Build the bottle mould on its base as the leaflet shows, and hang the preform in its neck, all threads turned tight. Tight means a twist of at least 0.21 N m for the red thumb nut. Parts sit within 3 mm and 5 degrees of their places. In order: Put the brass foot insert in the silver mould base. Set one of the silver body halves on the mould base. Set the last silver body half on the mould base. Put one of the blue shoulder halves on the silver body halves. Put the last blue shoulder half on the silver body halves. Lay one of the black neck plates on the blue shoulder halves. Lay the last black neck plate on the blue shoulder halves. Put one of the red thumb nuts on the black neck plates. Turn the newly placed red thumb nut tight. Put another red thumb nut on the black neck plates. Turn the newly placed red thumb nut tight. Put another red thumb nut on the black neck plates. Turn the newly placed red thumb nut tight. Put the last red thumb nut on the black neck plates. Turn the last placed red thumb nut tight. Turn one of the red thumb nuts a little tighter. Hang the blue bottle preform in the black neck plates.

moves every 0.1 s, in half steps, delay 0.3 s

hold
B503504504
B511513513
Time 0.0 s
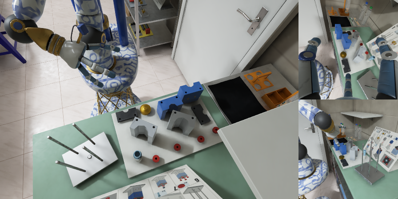C560 R470605341585553491476522405142t500418647i571541647m429541647e442538415

B520522523
B522525526
B517520520
hold
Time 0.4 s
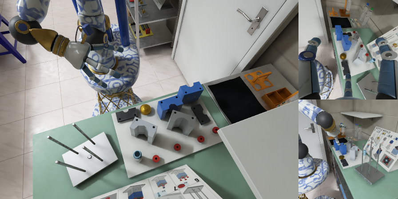C560 R476605340585553493479522405142t500418647i571541647m429541647e445538414

hold
hold
hold
hold
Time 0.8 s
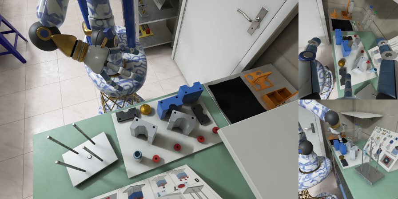C560 R488605338585553498483522404142t500418647i571541647m429541647e454538410

hold
R500498500
R500488500e500488500
R500470500e500470500
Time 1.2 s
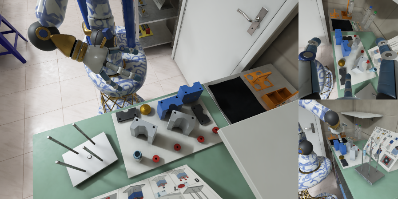C560 R487605338585553497483522404142t500418647i571541647m429541647e454538410

R500458500e500458500
R500452500e499456502
R500456500e500458500
R500468500e500460496
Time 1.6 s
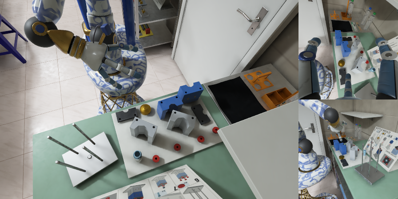C560 R487601338585553497483522404142t500418647i571541647m429541647e454535410

R500484500
hold
hold
hold
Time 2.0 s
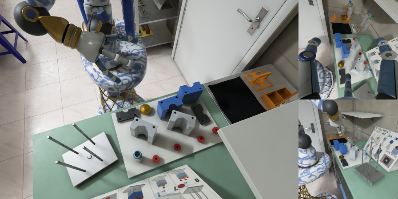C560 R487592338585553497483522404142t500418647i571541647m429541647e454526410

hold
R504520506500494509500t500505500i496498500m504498500
R507546514501486522500t500510500i491495500m509495500
R509574524502476536500t500512500i490494500m510494500
R510594533499466548500t500510500i491495500m509495500
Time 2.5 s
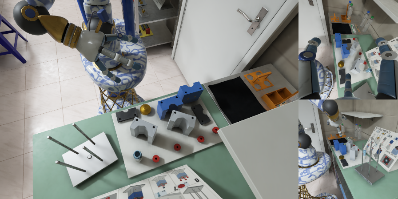C560 R487592338585553497483522404142t500418647i571541647m429541647e454525410

R506600531493460551500t500507500i491495500m509495500
R501594527486456551500t500505500i491495500m509495500
R498584519481454548500t500505500i491495500m509495500
R500572511476452544500t500506500i491495500m509495500
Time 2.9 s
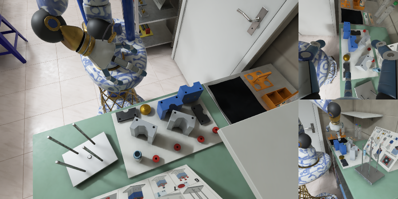C560 R489608344569572511495520402123t500430647i560535647m440535647e454525407

R505560502471450537500t500507500i491494500m509494500
R511552496468448532500t500508500i491494500m509494500
R518544493467446525500t500508500i490494500m510494500
R526536490465444520500t500508500i492495500m508495500
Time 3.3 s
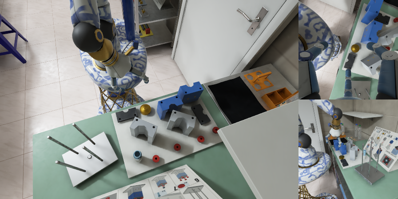C560 R488628348534592518524510404103t500437647i550529647m450529647e455524402

R530526491469450515500t500508500i496498500m504498500
R529518493476462509500t500508500i497499500m503499500
R517510496488480503500t500501500
R504502500496494500500t500507499i488493497m513493497
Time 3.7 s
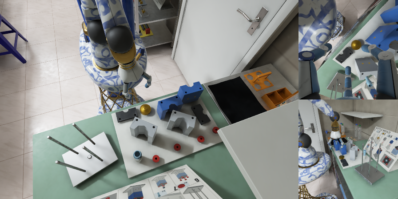C560 R490637346511599506556498417083t500446647i541523647m459523647e456524399

Rt500502500i499499500m501499500
R500500500500500500500t500505500
Ri505503501
R501502498m497502500
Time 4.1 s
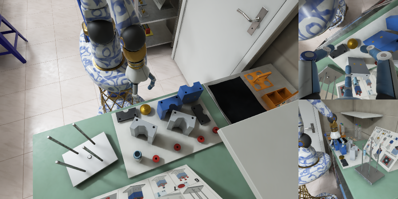C560 R494641345505600494574492434070t500453647i535521647m465521647e457524398

R504516495502500501500
R511534490
R518556479503500503500
R521570477503500503500
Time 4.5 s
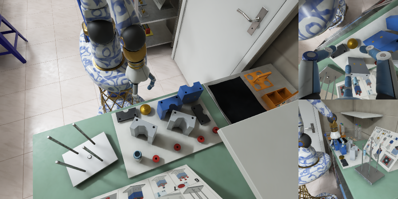C560 R494641345505600494575492434067t500458647i536521647m464521647e457524398

R520564480504498502500
R515546487502498501500
R508522492
hold
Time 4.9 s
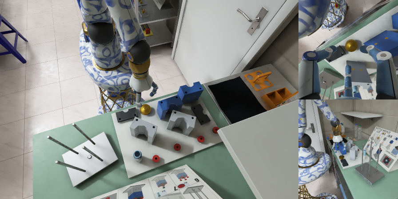C560 R497652341503600496575495434068t500458647i536521647m464521647e461526380

hold
hold
R502520496504502502500
R505538493505502504500
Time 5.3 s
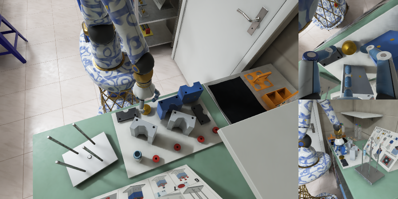C560 R500658339502600497575496434068t500458647i536521647m464521647e464528371

R506546492503500503500
R502544495501500503500t500503500i497498500m502499500
R501540498t500506500i495497500m504497500
R501534498500500500500
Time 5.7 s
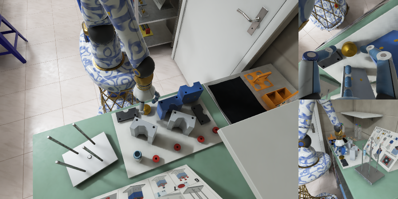C560 R500662338501600499575499434068t500458647i536521647m464521647e466531366

R500520500t500506500i495497500m504497500
Rt500506500i495497500m505498500
Rt500506500i495497500m505498500
Rt500506500i495497500m505498500
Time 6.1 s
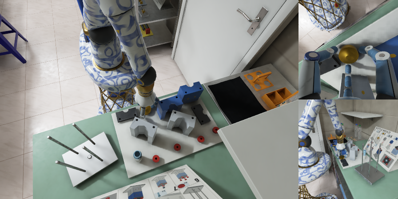C560 R500671338500600500575500434060t500462647i533519647m466519647e472535358

Rt500501500i500500499m504497500
Rt500508497i491495496m508495497
Rt500520491i475486488m523486489
Rt500531485i463479478m535480479
Rt500532483i461477475m538478475
Rt500531484
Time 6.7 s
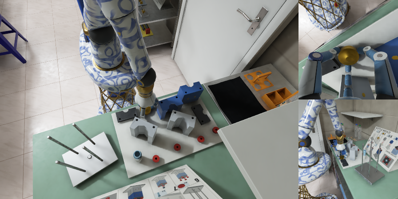C560 R500672338500600500575500434050t500468647i529517647m471517647e473536358

Ri462478476
Rt500530485
hold
hold
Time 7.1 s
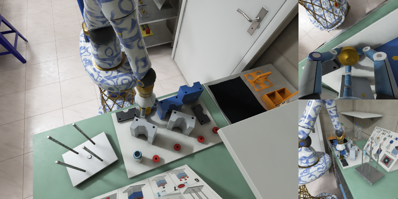C560 R500672338500600500575500434046t500471646i527516646m472517646e473536357

hold
hold
R500496500
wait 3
R500476500
R500450500
R495418496496504498500
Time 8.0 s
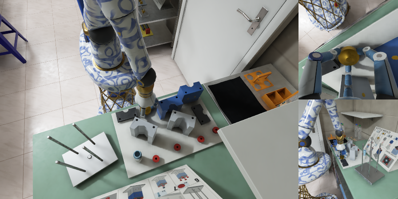C560 R500672338500600500575500434046t500471646i527516646m472517646e473536358

R491394485493510497500
R478388466486528496500
R464394443480548491500
R453404427479562489500
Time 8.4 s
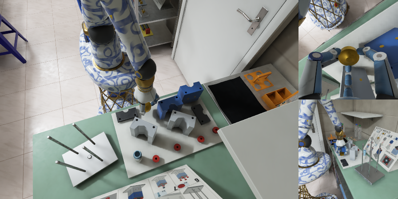C560 R500659337501600498574498432046t500471646i527516646m472517646e467531366

R446412419480570485500
R438418416484576482500
R434422416489580480500
R431426417494582478500
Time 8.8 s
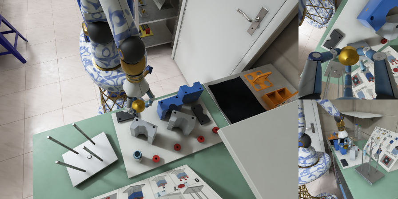C560 R492637324504598483543483411046t500471646i527516646m472517646e458525387

R427428418497586477500
R422430420504590476500
R418432423510592476500
R416438428515594480500
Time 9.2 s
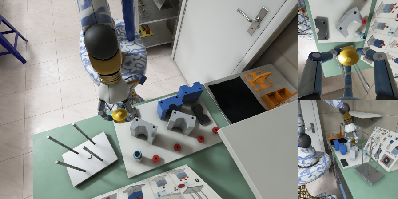C560 R478621305507596473481475405046t500471646i527516646m472517646e456524393

R413446434520596485500
R417458444526592490500m539478474
R424472454528584495500
R445492467526562500500e480526421
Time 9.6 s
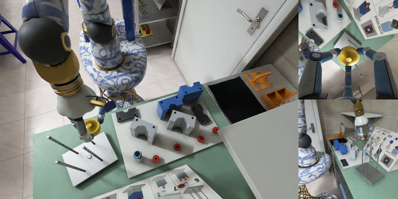C560 R460606290505598478421491440046t500471646i527516646m472517646e454525383

R467508481521540503500
R484510493512518503500
hold
R501498503499500502500
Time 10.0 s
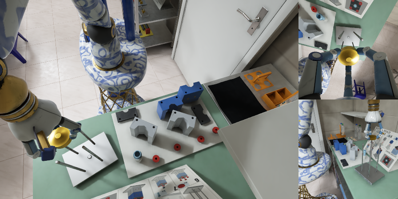C560 R446602282501600495401501486046t500471646i527516646m472517646e450530365

hold
hold
R500498500
hold
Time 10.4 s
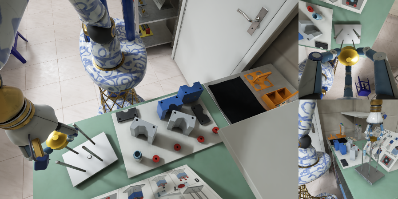C560 R444603281500600500400500494046t500471646i527516646m472517646e449532361

hold
R500500500
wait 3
R504512502
R505528502
R505544504
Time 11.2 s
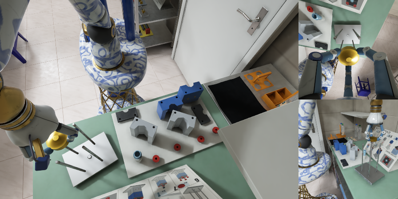C560 R444604281499600500400499494046t500471646i527516646m472517646e449532361

R501558503
R500578500498502499500
R500592500
R501598503500500500500
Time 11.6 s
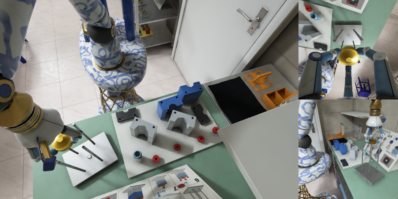C560 R445610281499600500400499494046t500471646i527516646m472517646e449532360

R502600501
R502600501
R499600502
R499598502
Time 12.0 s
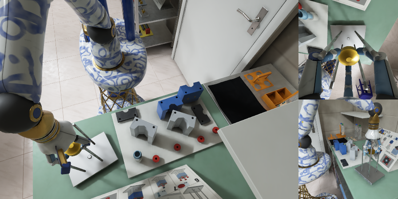C560 R445629281500600500400500495046t500471646i527516646m472517646e449535355

R500592500t500530486i461479476
R500572500
R499550502e490520478
R501522503
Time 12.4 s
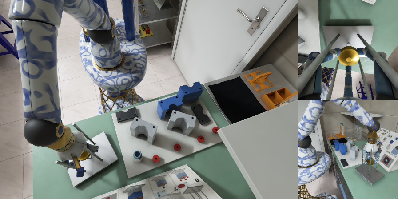C560 R445652281500600501400500495046t500471646i527516646m472517646e448541346

R499506502
hold
R500496500
hold
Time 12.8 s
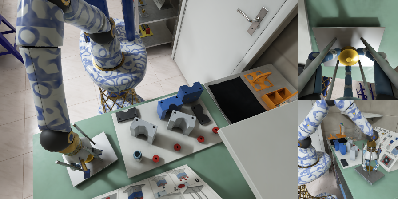C560 R445663281500600501400500495046t500471646i527516646m472517646e447546340

hold
hold
R500496500
hold
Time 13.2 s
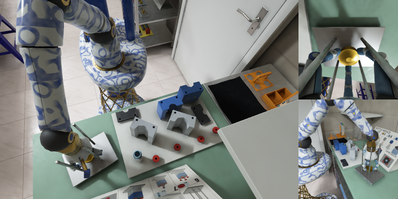C560 R445664281500600500400500495046t500471646i527516646m472517646e447545340

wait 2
R503506499
R503514499500498500500
R501512498
R499508502
R499508502
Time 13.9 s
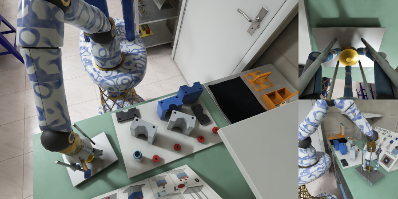C560 R445664281500600500400500495046t500471646i527516646m472517646e447546340

R499510502
hold
Rt500529486i462479476m539479473
hold
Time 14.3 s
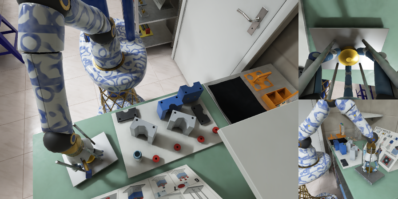C560 R445667281500600500400500494046t500471646i527517646m472517646e447547338

hold
R500502500
R500506500
R500504500
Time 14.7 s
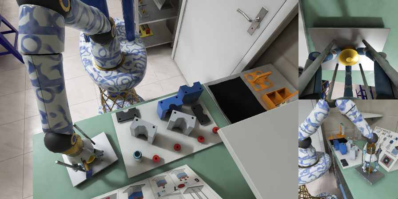C560 R445668281500600500400500494046t500471646i527516646m472517646e447548338

hold
hold
hold
Rt500523491i469484485m531483483
